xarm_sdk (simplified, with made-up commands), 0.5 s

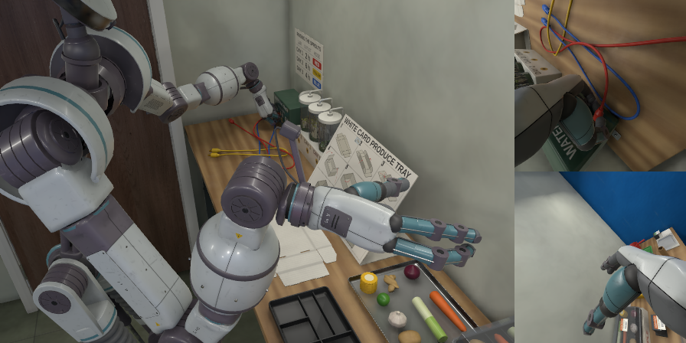R 666 -403 1323, 91 35 -21, 35 -93 -2, 119, tips 21 -14 152, 30 130 154, 6 130 155. L 475 986 839, 54 55 -64, -19 82 54, 4, tips 27 -40 133, 27 -72 135, 9 -56 79. Base. Camera 446 -931 1730, -3 85 -53, 100 0 -6
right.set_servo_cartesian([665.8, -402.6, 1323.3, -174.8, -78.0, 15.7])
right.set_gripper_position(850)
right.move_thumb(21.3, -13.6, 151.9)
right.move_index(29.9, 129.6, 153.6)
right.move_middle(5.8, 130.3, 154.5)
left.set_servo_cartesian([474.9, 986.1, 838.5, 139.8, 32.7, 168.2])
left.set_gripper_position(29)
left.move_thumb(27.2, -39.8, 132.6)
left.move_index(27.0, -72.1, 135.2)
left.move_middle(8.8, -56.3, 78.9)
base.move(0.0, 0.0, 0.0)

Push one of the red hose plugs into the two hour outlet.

right.set_servo_cartesian([665.6, -402.7, 1324.0, -174.8, -78.0, 15.7])
right.move_thumb(21.2, -13.5, 151.9)
right.move_index(30.0, 129.5, 153.6)
right.move_middle(5.7, 130.2, 154.5)
left.set_servo_cartesian([477.5, 986.2, 839.6, 139.7, 32.6, 168.1])
left.set_gripper_position(47)
left.move_thumb(27.3, -37.5, 132.4)
left.move_index(27.1, -72.5, 134.9)
left.move_middle(8.8, -56.4, 78.9)
base.move(-0.1, 0.0, 0.0)
